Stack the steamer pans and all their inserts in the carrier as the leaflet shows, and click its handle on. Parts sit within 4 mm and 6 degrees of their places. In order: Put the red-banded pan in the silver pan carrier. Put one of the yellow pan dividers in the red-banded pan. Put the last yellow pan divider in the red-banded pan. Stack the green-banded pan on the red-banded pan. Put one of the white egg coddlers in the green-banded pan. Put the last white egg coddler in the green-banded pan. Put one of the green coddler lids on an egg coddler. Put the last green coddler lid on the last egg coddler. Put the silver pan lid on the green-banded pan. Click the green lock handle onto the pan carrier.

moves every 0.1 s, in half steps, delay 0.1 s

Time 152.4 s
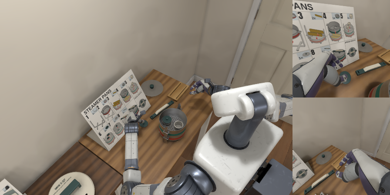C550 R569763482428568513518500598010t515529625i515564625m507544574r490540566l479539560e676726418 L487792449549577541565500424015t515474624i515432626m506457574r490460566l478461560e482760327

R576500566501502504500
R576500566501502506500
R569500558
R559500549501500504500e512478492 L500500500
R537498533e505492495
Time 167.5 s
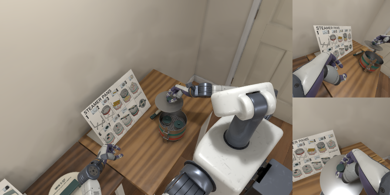C550 R531758455432570477468500595012t515528624i515566625m507545563r490543556l478542551e653735439 L463763378570564531540500408011t515471624i515435625m507457574r490459566l478461560e465734263

R523542425498482500500
R515558446498488500500
R509558473500494500500e510514477
R504548490
R500526500
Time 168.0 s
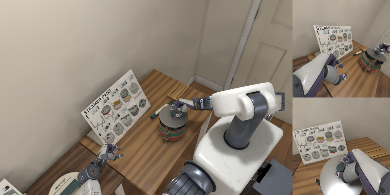C550 R535771440435569469457500590012t515528624i515566625m507545563r490543556l478542551e661736431 L463763378570564531540500408011t515471624i515435625m507457574r490459566l478461560e465734263

R500508500
Rt501516495
hold
R500500500
R498500498502500498500
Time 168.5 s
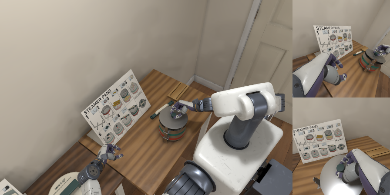C550 R535772440435569469457500590012t515528624i515566625m507545563r490543556l478542551e661737430 L463763378570564531540500408011t515471624i515435625m507457574r490459566l478461560e465734263

R496502497505500497500
R496504497
R498508498
R502508500
R502508500
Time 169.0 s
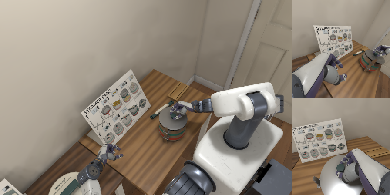C550 R535774439436571471457499590012t515528624i515566625m507545563r490543556l478542551e660738430 L463763378570564531540500408011t515471624i515435625m507457574r490459566l478461560e465734263

R500508500
R498508500
R500508500
R500508500
hold
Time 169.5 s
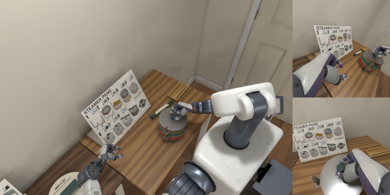C550 R535776440436571471457499590012t515528624i515566625m507545563r490543556l478542551e660739429 L463763378570564531540500408011t515471624i515435625m507457574r490459566l478461560e465734263

R502502500
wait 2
R500502500t500512497i502487497
Rt500504499i501496499
Rt500499500i500501500
Rt500497500i500503500
Rt500495500i500505500
Rt500493500i500507500m500499505r500498504l500498503
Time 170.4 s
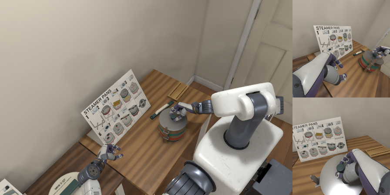C550 R535777440436571471457499590017t515525624i515570625m507545563r490543556l478542551e660740428 L463763378570564531540500408011t515471624i515435625m507457574r490459566l478461560e465734263

Rt500495500i500504500m500498507l500499503
Rm499499507r500498507l501498505
Rm499500506l500499503
Rr500500504
Rr500500502l500500502
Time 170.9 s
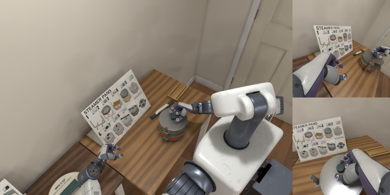C550 R535777440436571471457499590023t515520624i515574625m506543572r490540563l478540556e660740428 L463763378570564531540500408011t515471624i515435625m507457574r490459566l478461560e465734263

Rr500500502
Rm500500501r500500502
Rl501500502
R500496500
R500482500
R500466502500498500500l500499501
R495452517503494496500
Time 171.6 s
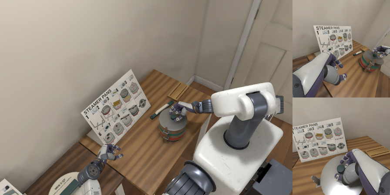C550 R535774440436571471457499590023t515520624i515574625m506543574r490540566l479540559e660739429 L463763378570564531540500408011t515471624i515435625m507457574r490459566l478461560e465734263

R490448535505490495500
R485466550506488491500
R487488553506488491500
R492496535505492495500
hold
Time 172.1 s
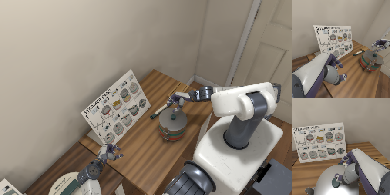C550 R532766450443576468449498586023t515520624i515574625m506543574r490540566l479539560e656729440 L463763379570564531540500408011t515471624i515435625m507457574r490459566l478461560e465734263

hold
R500500498
hold
hold
hold
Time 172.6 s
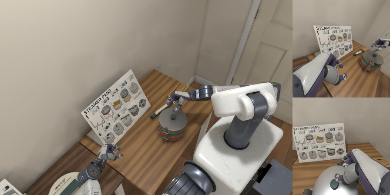C550 R532766450444576469449497586023t515520624i515574625m506543574r490540566l479539560e656729441 L463763378570564531540500408011t515471624i515435625m507457574r490459566l478461560e465734263

R500502500
hold
hold
R498500500
hold
Rt500499501i500502501m500501501
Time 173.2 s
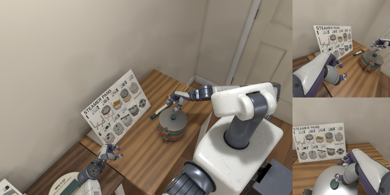C550 R532766450444576469449497586023t515520624i515574625m506543574r490540566l479539560e656729441 L463763378570564531540500408011t515471624i515435625m507457574r490459566l478461560e465734263

Rt500492502i501509502m500501510r500499505l500500501
Rt500482501i502518501m499513533r499501525l501497513
Rt500474499i504524499m498544547r497526550l499510537
Rt500477497i503520497m498557536r496559547l494542545
Ri504512497m499541515r499558526l492562527
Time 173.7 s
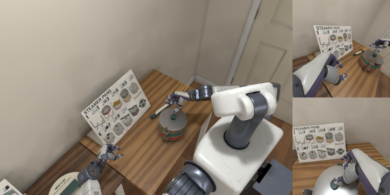C550 R532766450444576469449497586059t515502626i517594627m505558611r489543597l480537578e655729441 L463763378570564531540500408011t515471624i515435625m507457574r490459566l478461560e465734263

Rm500521501r501533505l495549504
Rm500510500r501515498l499525494
Rr500509498l500510496
Rm500503500l500505497
hold
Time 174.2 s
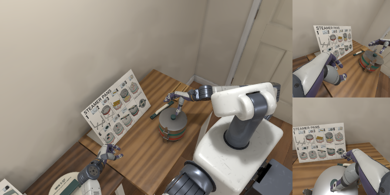C550 R532766450444576469449497586096t515488623i521601626m504606626r488605622l472603603e655729441 L463763378570564531540500408011t515471624i515435625m507457574r490459566l478461560e465734263

Rt500504501i500501500m500498500r500497500l500497501
R497502516501496496500t500517502i500491500m500488500r500487500l500489505
R492504537503490492500t500516501r500487500l500488505
R484506560508484489500t500512500i500491499m500489500r500488500l500488502
R479510578510480488500t500510500i500491500m500488500r500487500l500489500
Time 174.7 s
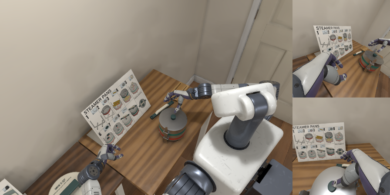C550 R531767456448579467444498583075t515504625i521592626m504595625r488594621l473589609e652727445 L463763378570564531540500408011t515471624i515435625m507457574r490459566l478461560e465734263

R477516585511478486500t500513500i500489500m500488500r500487500l499491499
R477522587511478484500t500513500i500489500m500488500r500488500l499496500
R478536581511478484500t500510500i500490500m500488500r500489500l500496500
R482554568508482487500t501500500i500499500m500499500r500496500l500499500
R488568547508488491500t500498500i500498500m500498500l500499500
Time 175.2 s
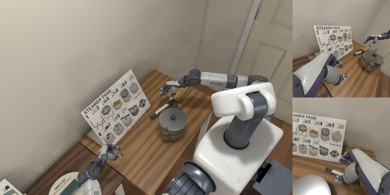C550 R526773476465587466430499571044t515519625i521578626m504578626r488577621l472577609e640727452 L463763378570564531540500408011t515471624i515435625m507457574r490459566l478461560e465734264

R494576525505494495500t500502499i500497499m500498499r500498500l500499500
R498568510t500510498i500492499m500495499l500498500
R502554502502500500500t500501500i500499500m500499500
R502530500t500505500i500497500m500498500
R500512500t500498501i500501500m500501500
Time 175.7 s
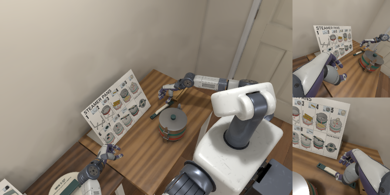C550 R524791483471590467425500567036t515523624i521573625m504575625r488573621l472575609e632735451 L463763378570564531540500408011t515471624i515435625m507457574r490459566l478461560e465734263

R500502500t501506499i500496499m500498499
Rt500497500i500501500m500498500
hold
Ri500502501
hold
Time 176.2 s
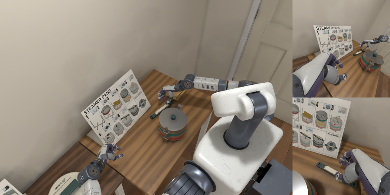C550 R524792483471590467426500567034t515523624i521572625m504572625r488573621l472575609e632735451 L463763378570564531540500408011t515471624i515435625m507457574r490459566l478461560e465734263

R502498500
hold
hold
hold
R496516497
R495532495
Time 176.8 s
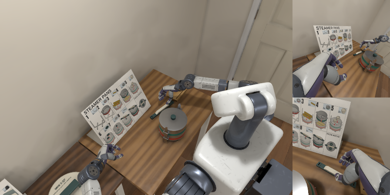C550 R525791483470590467426500567036t515521624i521573626m504572625r488573621l472575609e632735450 L463763378570564531540500408011t515471624i515435625m507457574r490459566l478461560e465734263

R493542493
R493544493
R493544493
R493542493
R495534493
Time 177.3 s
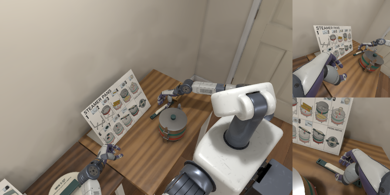C550 R523802481471590467426500567036t515521624i521573626m504572625r488573621l472575609e629740449 L463763378570564531540500408011t515471624i515435625m507457574r490459566l478461560e465734263

R497524495
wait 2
R500500500
hold
Rt500504500i500494499m500496500r500495500l500495500
hold
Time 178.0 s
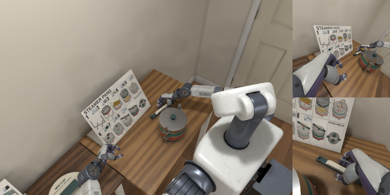C550 R522807480471590467426500567036t515521624i521573626m504572625r488573621l472575609e627742447 L463763378570564531540500408011t515471624i515435625m507457574r490459566l478461560e465734263

Rt500504500i500495500m500496500r500495500l500495500
Rt500503500i500497500m500496500r500495500l500495500
Rt500503500i500496500m500496500r500495500l500495500
Rt500503500i500496500m500496500r500495500l500495500
Rt500503500i500496500m500496500r500495500l500495500
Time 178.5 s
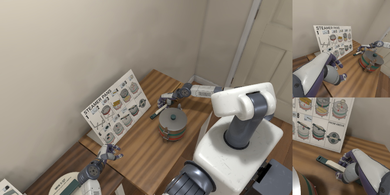C550 R522807480471590467426500567023t515527624i521565625m504565625r488564621l472566609e627742447 L463763378570564531540500408011t515471624i515435625m507457574r490459566l478461560e465734263

Rt500503500i500496500m500496500r500495500l501495500
Rt500504500i500495500m500496500r500495500l501495500
Rt500499500i500495500m500495500r500495500l500495500
Rt500501500i500499500m500500499r499500500l500497500
Rt501513497i500496498m500499499r500499499l500499500
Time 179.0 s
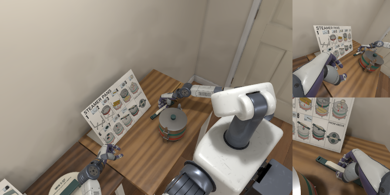C550 R522807480470590467426500567016t515528625i521559626m504560625r488557622l472558609e627742447 L463763378570564531540500408011t515471624i515435625m507457574r490459566l478461560e465734263

Rt502525492i500491496m500497498r500497499
Rt503529489i499487495m500493498r501496499
R500498500i499485494m501493497
R500488500t502526490i499484494m501491497r501495498l500499500
R500474500t501526490e507484509
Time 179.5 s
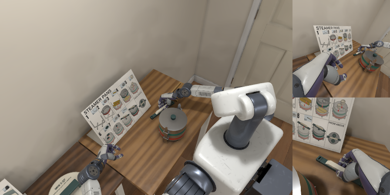C550 R522807480471590467426500567013t517532624i521560625m504560625r488557622l472557609e627742447 L463763378570564531540500408011t515471624i515435625m507457574r490459566l478461560e465734263

R500460500m500492497
R500454500
R500456500
R500464502
R500478500
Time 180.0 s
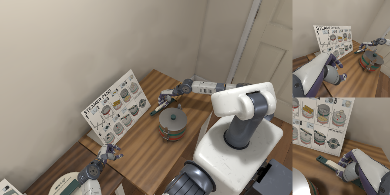C550 R522796480470590468426500567013t517532624i521560625m504559625r488557622l472556609e630737450 L463763378570564531540500408011t515471624i515435625m507457574r490459566l478461560e465734263

hold
hold
hold
R500478500
R501454496500498500500
